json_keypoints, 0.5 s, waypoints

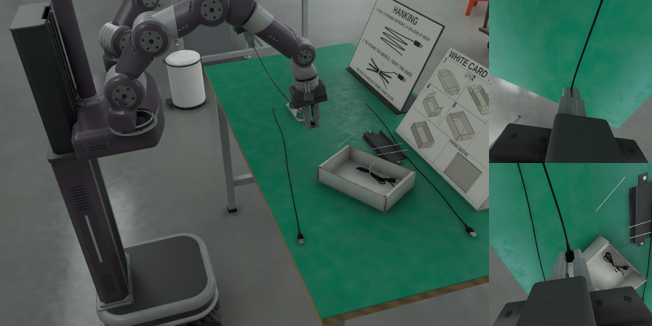R 562 -242 129, 14 -1 -99, 98 -11 14, 14. L 565 445 133, 24 12 -96, -97 -8 -25, 2. Base. Camera 110 -1386 838, 17 81 -56, 97 -25 -7
{"right": {"points": [545.4, -240.7, 248.2, 545.5, -239.8, 127.0, 578.8, -243.5, 131.7]}, "left": {"points": [536.8, 431.1, 248.4, 554.4, 444.3, 129.9, 575.7, 446.2, 135.3]}, "base": [0.0, 0.0, 0.000]}

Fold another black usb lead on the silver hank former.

{"right": {"points": [544.6, -241.4, 248.2, 551.3, -241.2, 128.0, 571.1, -243.4, 130.8]}, "left": {"points": [537.5, 435.4, 247.9, 555.9, 449.2, 129.7, 575.2, 450.9, 134.6]}, "base": [0.2, 0.0, 0.000]}
